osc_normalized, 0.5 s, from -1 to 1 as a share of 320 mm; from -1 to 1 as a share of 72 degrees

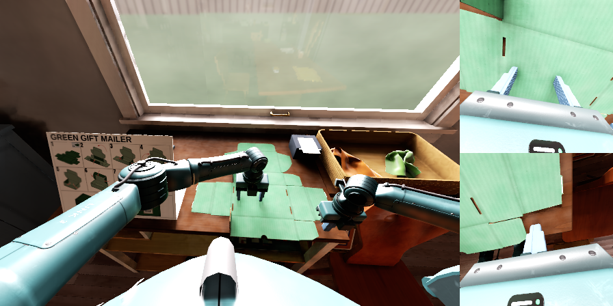R 333 -337 24, 0 1 -100, -10 -100 -1, 0. L 463 -97 15, 1 -1 -100, -10 -99 1, 74. Base. Camera 112 -4 573, 74 -3 -67, -4 -100 0

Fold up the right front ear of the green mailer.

[-0.004, 0.003, -0.041, 0.000, 0.000, 0.000, 1.00, -0.001, -0.002, -0.036, 0.000, 0.000, 0.000, -0.35, 0.000, 0.000, 0.000]
